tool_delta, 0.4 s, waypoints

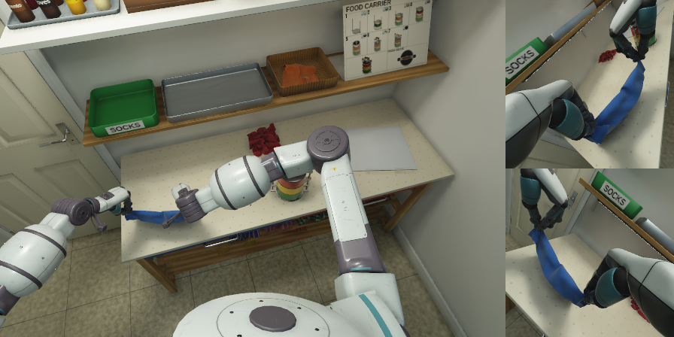R -280 1010 540, 0 100 9, -48 -8 87, 0, tips 19 47 155, 27 60 154, 6 60 153. L -515 1013 531, -1 100 9, -42 7 -90, 0, tips 16 -51 153, 29 -57 153, 4 -65 156. Base. Camera 2036, -2 81 58, 100 2 0

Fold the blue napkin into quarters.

R481478456500501491501t505534487i502484493m501493496 L537521453500500488500t508472489i500513494m503513493 B500500500
